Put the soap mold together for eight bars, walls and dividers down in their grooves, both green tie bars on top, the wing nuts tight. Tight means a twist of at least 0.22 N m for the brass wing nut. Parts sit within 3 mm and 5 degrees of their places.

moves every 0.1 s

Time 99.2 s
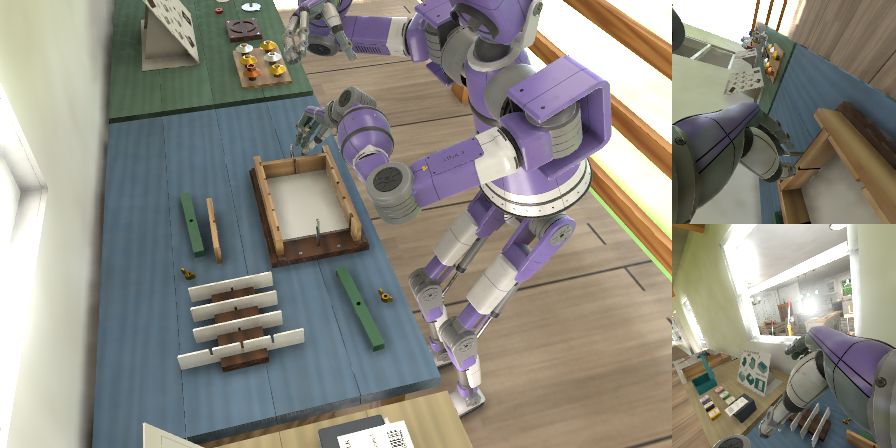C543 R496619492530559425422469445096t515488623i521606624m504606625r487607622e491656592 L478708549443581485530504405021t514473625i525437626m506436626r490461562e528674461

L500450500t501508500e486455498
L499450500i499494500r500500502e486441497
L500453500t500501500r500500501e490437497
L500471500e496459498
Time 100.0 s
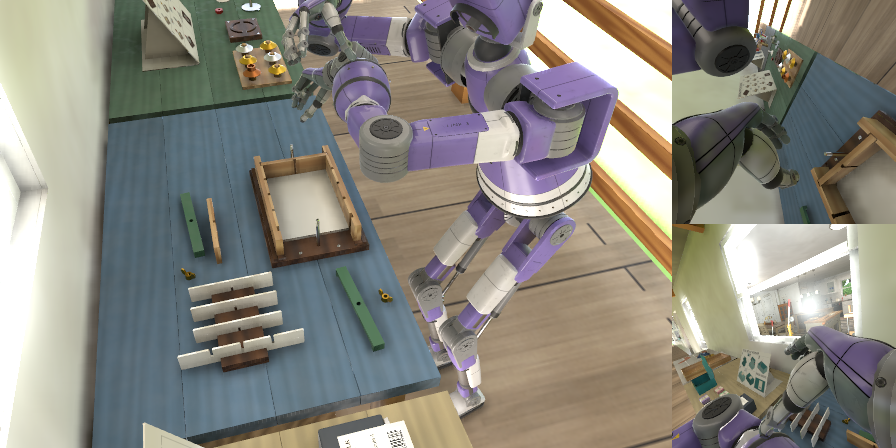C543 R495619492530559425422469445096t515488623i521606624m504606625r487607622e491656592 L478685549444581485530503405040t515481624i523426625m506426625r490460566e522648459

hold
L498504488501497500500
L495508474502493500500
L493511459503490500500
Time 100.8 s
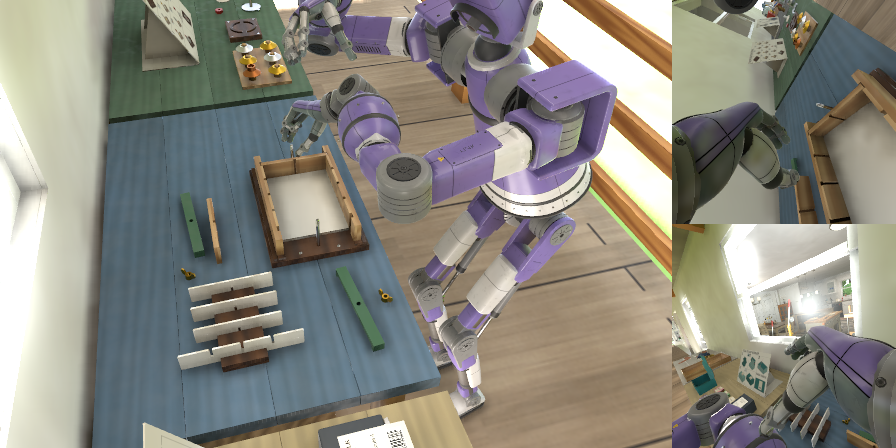C543 R495619492530559425422469445096t515488623i521606624m504606625r487607622e491656592 L475691520448582478552510415040t515481624i523426625m506426625r490460566e529654439

L497503444503486500500
L499500444503486501500
L501500444503486501500e527502464
L503499445503487501500e529499466
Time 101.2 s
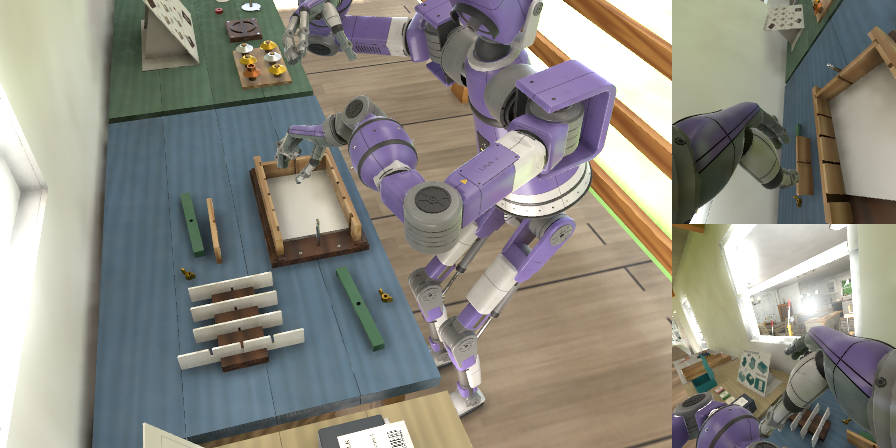C543 R495619492530559425422469445096t515488623i521606624m504606625r487607622e491656592 L475691499451583473566514426040t515481624i523426625m506426625r490460566e540657423

L504498444503486501500
L507497444503486501500
L508496444503486501500
L510496446503487501500e536497473
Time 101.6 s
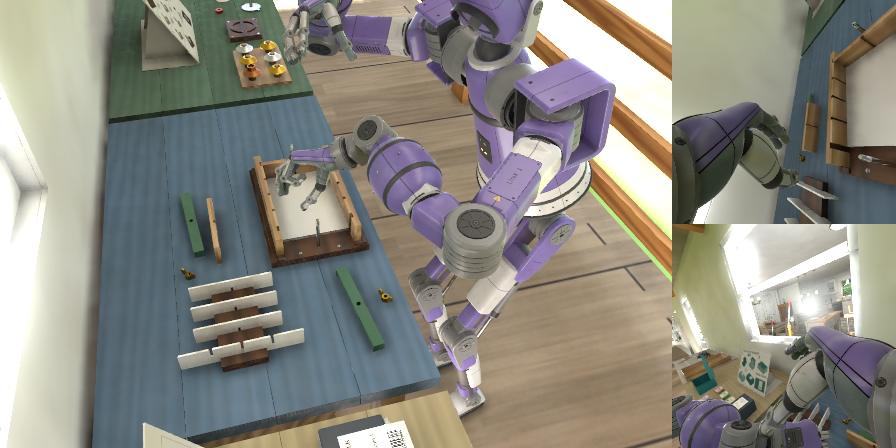C543 R495619492530559425422469445096t515488623i521606624m504606625r487607622e491656592 L478690475456584467579519441040t515481624i523426625m506426625r490460566e554657410

L511496446502487502500e537495476
L513495447502486502500e539494477
L515494446502486502500
L517494447502487502500
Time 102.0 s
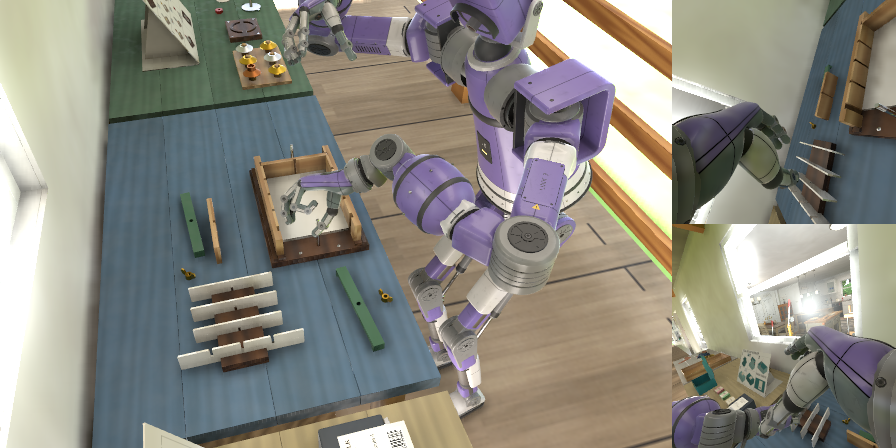C543 R495619492530559425422469445096t515488623i521606624m504606625r487607622e491656592 L485688450461584462589524460040t515481624i523426625m506426625r490460566e571655401

L518494447502487502500
L520494448502486502500
L521494449502487502500
L523494450502487503500
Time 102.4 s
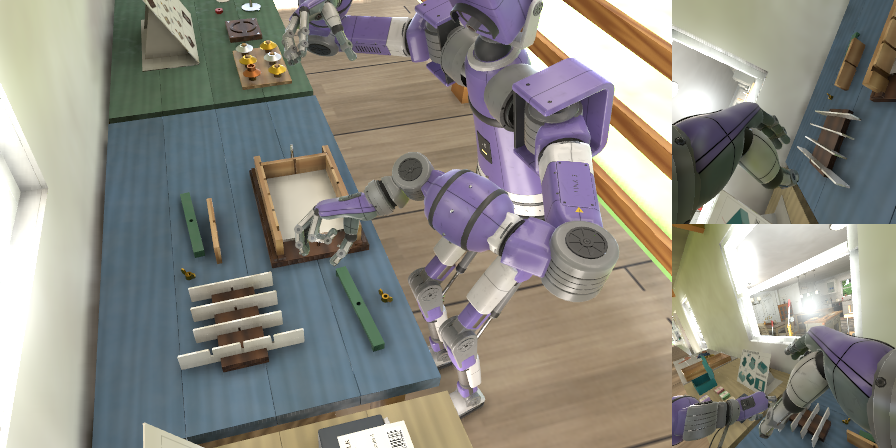C543 R495619492530559425422469445096t515488623i521606624m504606625r487607622e491656592 L494685428465584458594528478040t515481624i523426625m506426625r490460566e590653396

L525493449502487503500
L526493451502487503500
L527493451501487503500
L527494452501488502500
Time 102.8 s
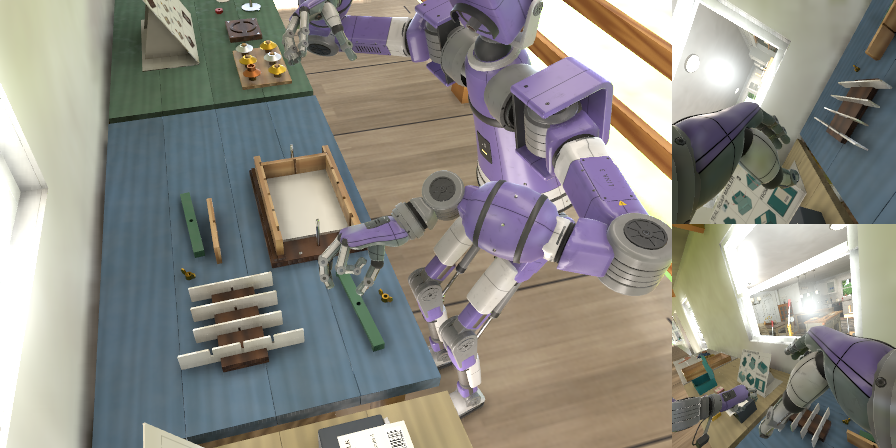C543 R496619492530559425422469445096t515488623i521606624m504606625r487607622e491656592 L506682408470583454595533497040t515481624i523426625m506426625r490460566e609649396

L529493452501488502500
L530493454501488503500
L532493454501488503500
L532494456501488503500e535492511
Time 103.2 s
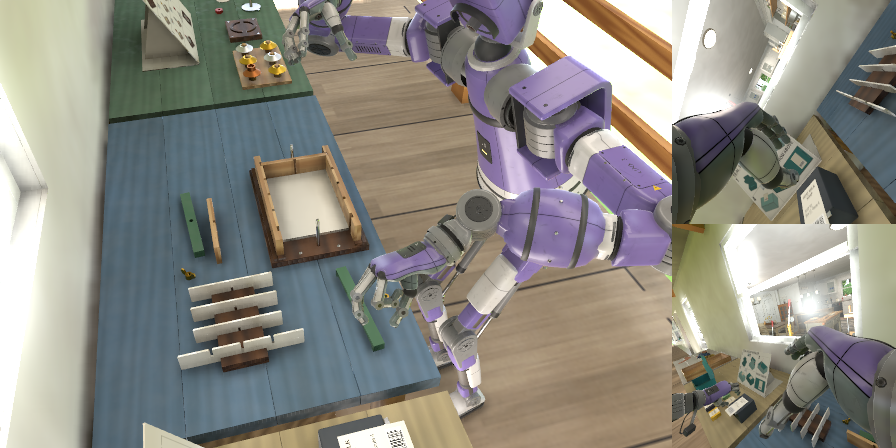C543 R496619492530559425422469445096t515488623i521606624m504606625r487607622e491656592 L517680390474583451593536511040t515481624i523426625m506426625r490460566e626644400

L532494457501488503500e531494513
L527495463501490503500e526493512
L522496471500493501500e517495509
L512498485500496500500e510497505
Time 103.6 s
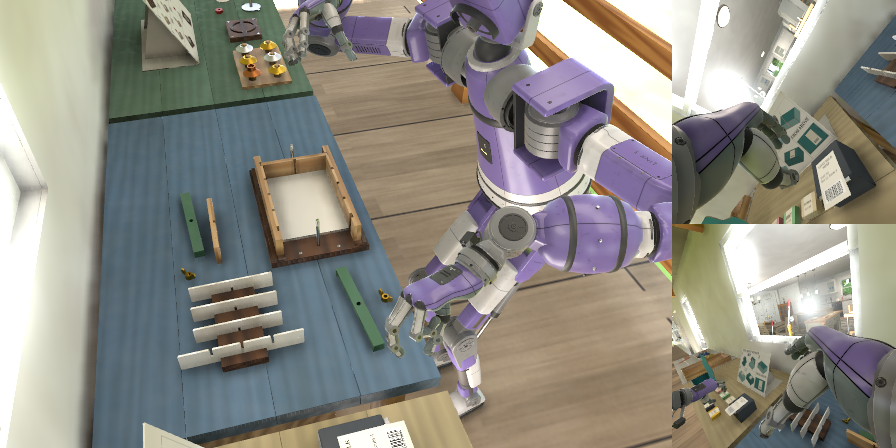C543 R496619492530559425422469445096t515488623i521606624m504606625r487607622e491656592 L530677374478583448589539525040t515481624i523426625m506426625r490460566e637641405

Le502499501
hold
L499499500
hold
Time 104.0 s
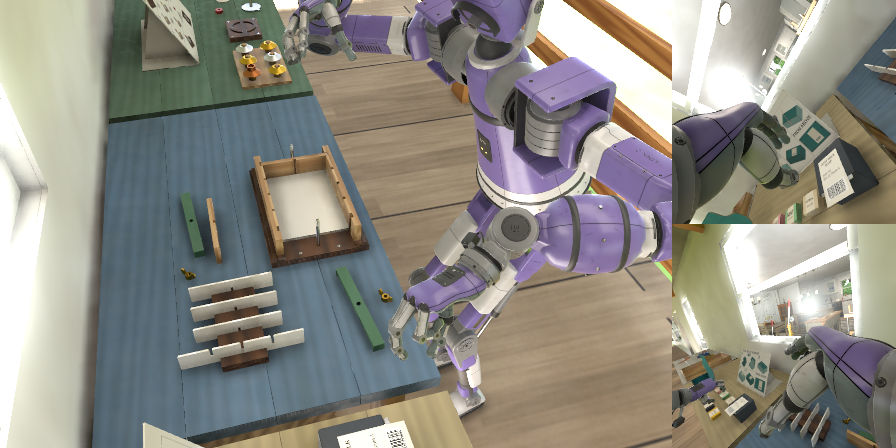C543 R495619492530559425422469445096t515488623i521606624m504606625r487607622e492655592 L531678374479583448588539526040t515481624i523426625m506426625r490460566e638641405

hold
R501499499499499498500
R503499495498498494500
R506497491495496488500
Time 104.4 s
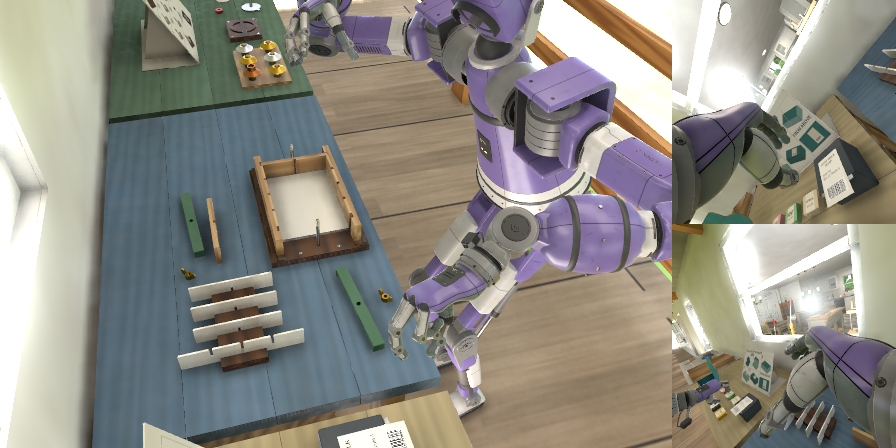C543 R497619491534555424422472444096t515488623i521606624m504606625r487607622e491656591 L531677374479583448588539526040t515481624i523426625m506426625r490460566e638641405

R508495486492493481500e497507492
R509492483490490473500e496508490
R509488480488489465500e496511486
R507482480486488459500e497514483
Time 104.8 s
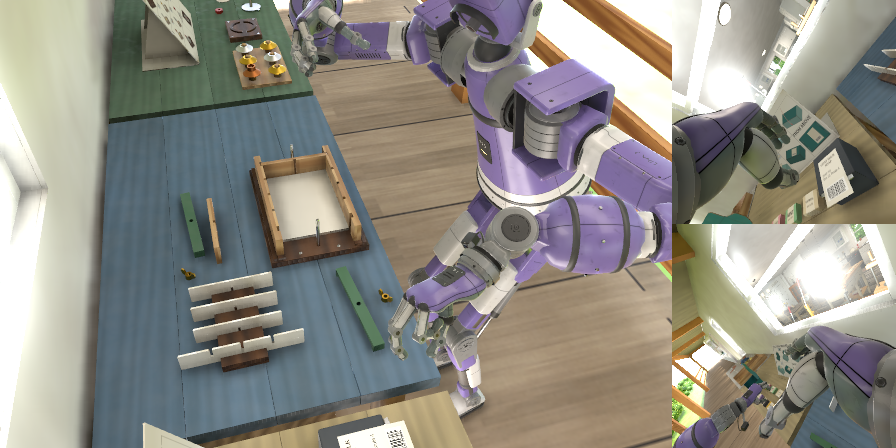C543 R502613483563523425424497435096t515488623i521606624m504606625r487607622e490660586 L531677374479583448588539526040t515481624i523426625m506426625r490460566e638642405

R501479479485487450500e498517481
R491477479485486443500e499520478
R478477479484485435500e501522475
R461481478484485428500e502524474
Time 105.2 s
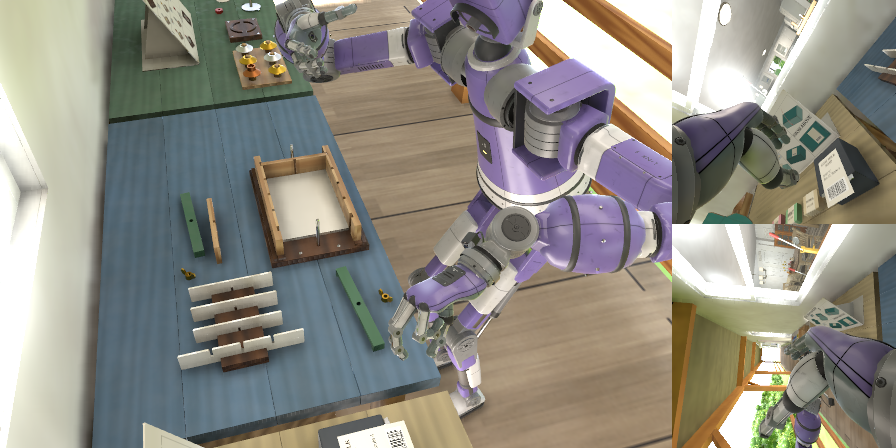C543 R496600475564449443456537418096t515488623i521606624m504606625r487607622e489667577 L531677374479583448588539526040t515481624i523426625m506426625r490460566e638642405

R444492477485485422500e504526472
R428510474486485417500e507527470
R416533470486486413500e510527470
R410564465486487408500
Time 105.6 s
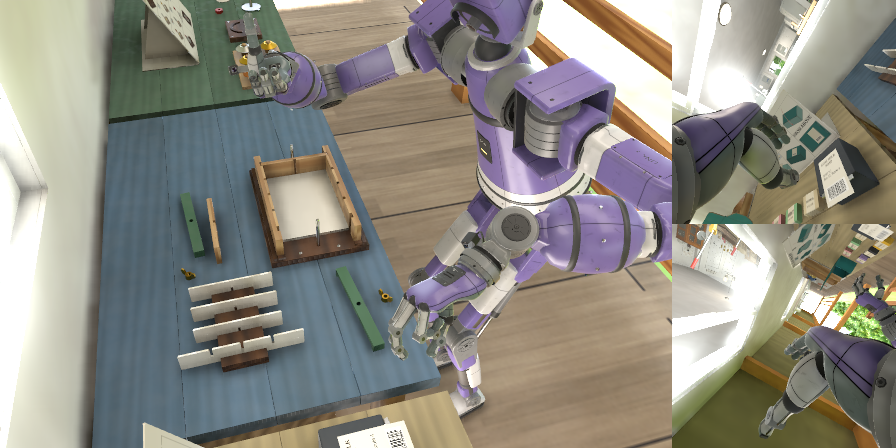C543 R467603466490408462518536409096t515488623i521606624m504606625r487607622e492678564 L531677374479583448588539526040t515481624i523426625m506426625r490460566e638641405

R416595462487490407500
R432598463487496414500
R453570470489504432500e500496472
R467546476490509444500e492480474
